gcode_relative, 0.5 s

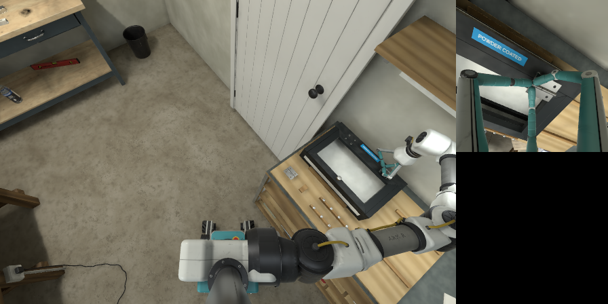R 401 -744 928, 0 1 -100, -81 -58 0, 5, tips 0 -6 167, 9 4 167, -9 5 167. Base. Camera 38 -14 1950, 40 1 -92, 1 -100 -1

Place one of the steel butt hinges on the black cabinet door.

G91 G1 X0.0 Y-0.2 Z-1.2 A0.0 B0.0 C0.0 S0.0
M100 (thumb) 0.0 -1.3 0.7
